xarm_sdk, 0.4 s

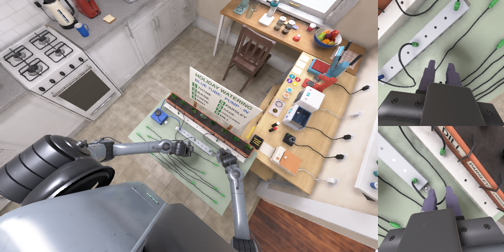R 419 -82 989, 29 17 -94, 82 -55 16, 21. L 307 96 997, 28 -18 -94, -77 -63 -10, 25. Base. Camera 202 31 1890, 25 19 -95, 60 -80 0
right.set_servo_cartesian([418.8, -82.5, 989.0, 170.5, -17.6, 59.3])
right.set_gripper_position(192)
left.set_servo_cartesian([307.3, 95.8, 997.2, -173.8, -18.4, -52.5])
left.set_gripper_position(224)
base.move(0.0, 0.0, 0.0)

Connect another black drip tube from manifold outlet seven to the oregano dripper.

right.set_servo_cartesian([386.1, -106.5, 1004.2, 168.8, -2.1, 68.7])
left.set_servo_cartesian([279.1, 183.9, 978.5, -172.6, -3.0, -58.8])
base.move(0.0, 0.1, 0.0)
